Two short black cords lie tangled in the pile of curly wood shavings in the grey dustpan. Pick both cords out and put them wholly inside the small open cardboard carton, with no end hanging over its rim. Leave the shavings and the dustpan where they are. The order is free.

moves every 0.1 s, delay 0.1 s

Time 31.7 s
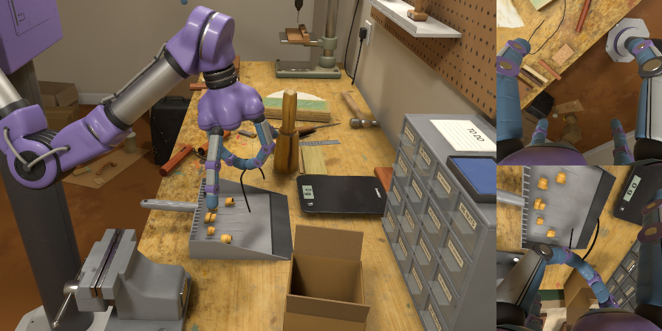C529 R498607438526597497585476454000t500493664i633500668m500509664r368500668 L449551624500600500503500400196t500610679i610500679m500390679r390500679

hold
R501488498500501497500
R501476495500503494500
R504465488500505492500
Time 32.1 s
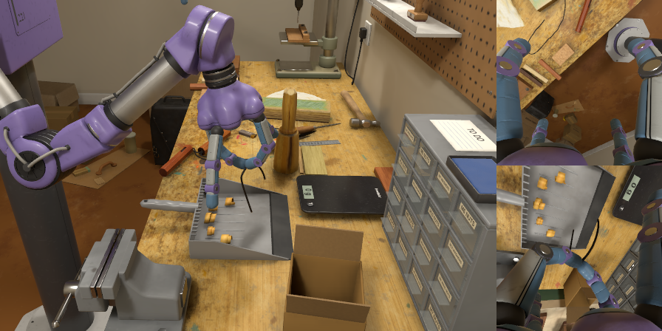C529 R499602437530595497583472452000t500493664i633500668m500509664r368500668 L449551624500600500503500400196t500610679i610500679m500390679r390500679

R507462480500507493500
R511462471501509495500
R513467465501510496500
R516473459501511498500
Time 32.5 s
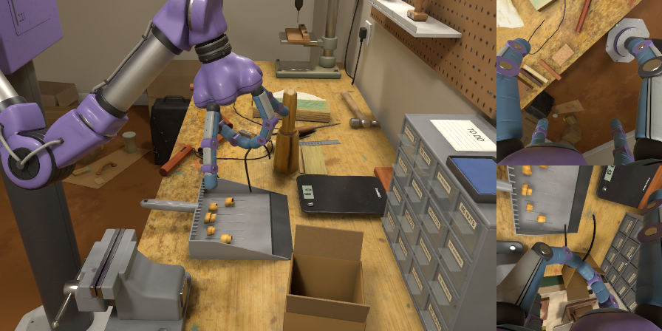C529 R503587425537593493574466442000t500493664i633500668m500509664r368500668 L449551624500600500503500400196t500610679i610500679m500390679r390500679

R517478456502512500500
R519483454503512502500
R519487453503512504500
R519491452503512506500
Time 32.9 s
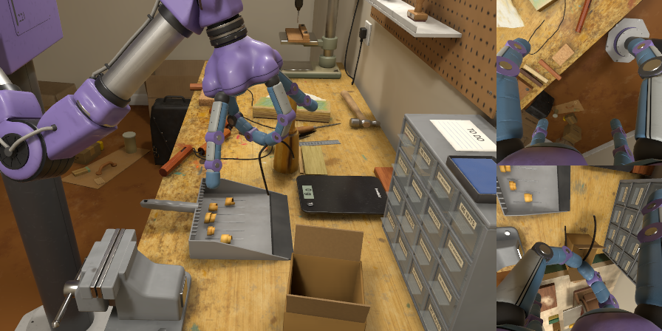C529 R510579406532594491564471428000t500493664i633500668m500509664r368500668 L449551624500600500503500400196t500610679i610500679m500390679r390500679

R520494453503512507500
R519497455503511509500
R518500458504509510500
R515502463504507509500
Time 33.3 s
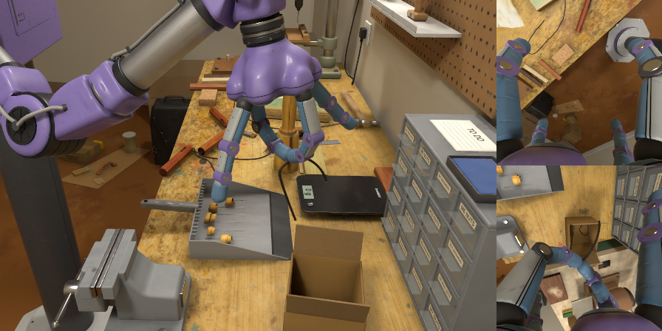C529 R518578386518598494554485418000t500493664i633500668m500509664r368500668 L449551624500600500503500400196t500610679i610500679m500390679r390500679

R513503470503505508500
R511504474502504508500
R510505479502504508500
R508505482502503507500
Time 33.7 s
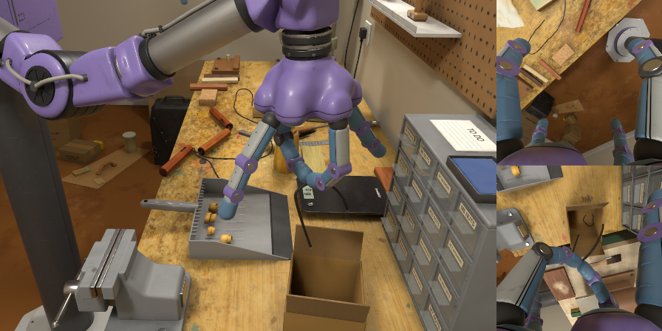C529 R522579375504600499549497413000t500493664i633500668m500509664r368500668 L449551624500600500503500400196t500610679i610500679m500390679r390500679

R506503489501501505500
hold
R502501500
hold
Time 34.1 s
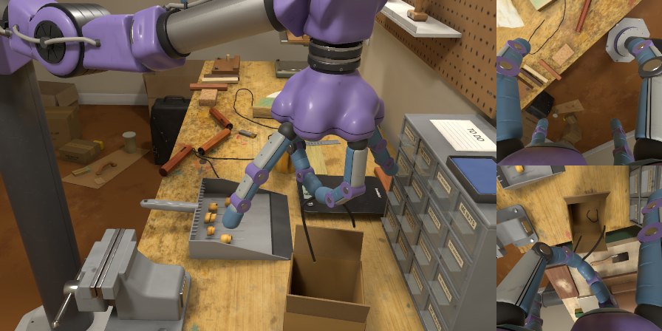C529 R523580372500600501549501413000t500493664i633500668m500509664r368500668 L449551624500600500503500400196t500610679i610500679m500390679r390500679

hold
hold
hold
hold
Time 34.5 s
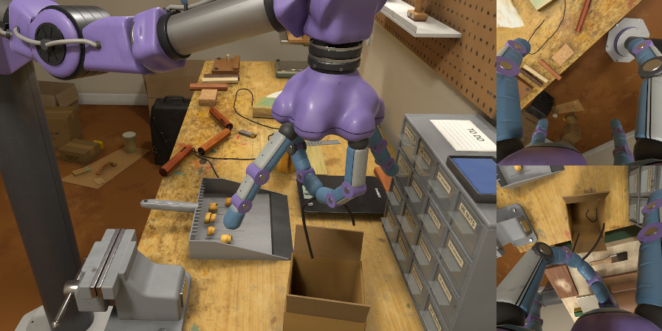C529 R523580372500600500549500413000t500493664i633500668m500509664r368500668 L449551624500600500503500400196t500610679i610500679m500390679r390500679

hold
R499513500
R498527500500500499500
R498541500
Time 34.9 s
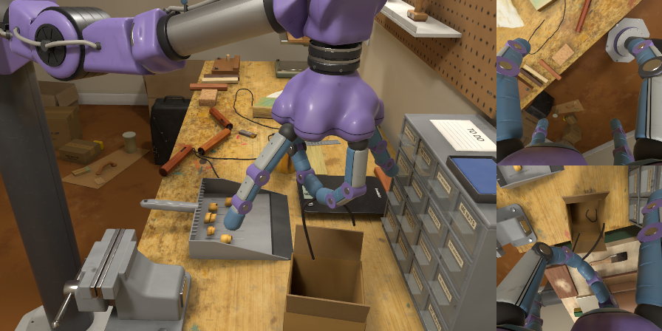C529 R523584372500600500549500413000t500493664i633500668m500509664r368500668 L449551624500600500503500400196t500610679i610500679m500390679r390500679

R499547501499500498500
R504552503499500498500
R509552504499500498500
R514549506499500498500
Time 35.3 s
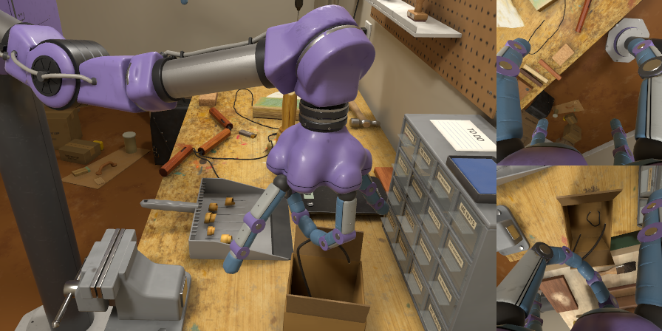C529 R524607373502600499549498413000t500493664i633500668m500509664r368500668 L449551624500600500503500400196t500610679i610500679m500390679r390500679

R516543507499500498500
R513534505499500498500
R508524502499500498500
R504513501
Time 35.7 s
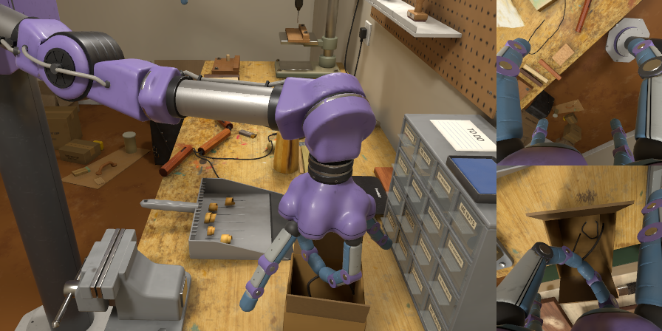C529 R529622374504600498548496413000t500493664i633500668m500509664r368500668 L449551624500600500503500400196t500610679i610500679m500390679r390500679

hold
R501500500
hold
hold
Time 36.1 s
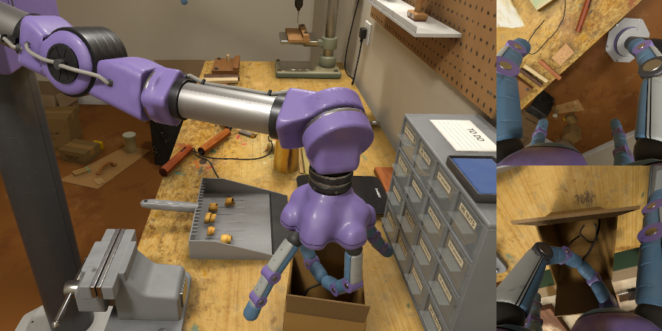C529 R529623375505600498549496413000t500493664i633500668m500509664r368500668 L449551624500600500503500400196t500610679i610500679m500390679r390500679

Ri505500496
R500499500t500500498m500498497r498500499
R500498500t500492499m500506499r491500494
R500497501t500486499i512500490m500512499r488500491
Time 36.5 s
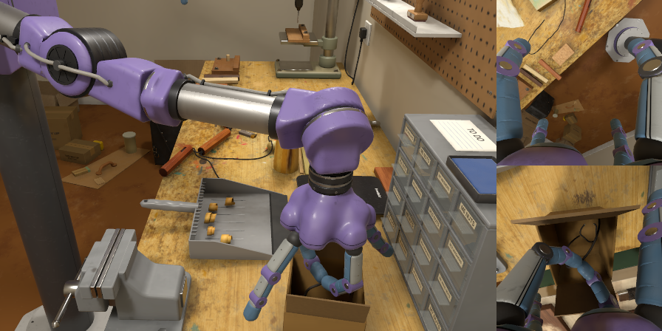C529 R529623375505600498548496413000t500491663i634500668m500509663r365500666 L449551624500600500503500400196t500610679i610500679m500390679r390500679

R500492501t500487500m500513500r489500491
R499485500t500492500i509500492
R499472500i508500493
R498462501i505500496
